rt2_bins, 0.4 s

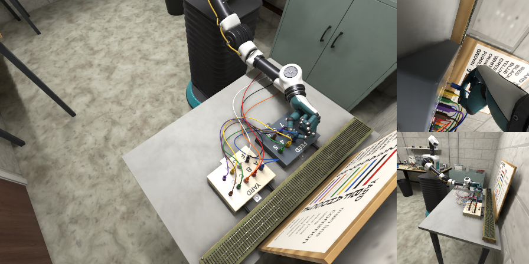R 779 -375 80, 35 -89 -29, 94 33 11, 0, tips 17 38 106, 19 53 108, 7 45 63, -10 43 56, -22 42 51. Base. Camera 829 -791 694, -40 26 -88, 62 78 -5

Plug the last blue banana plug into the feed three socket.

0 127 132 127 121 128 128 255 128 128 128 128 128 128 128 128 128 128 128 128 128 128 128 128 128 128
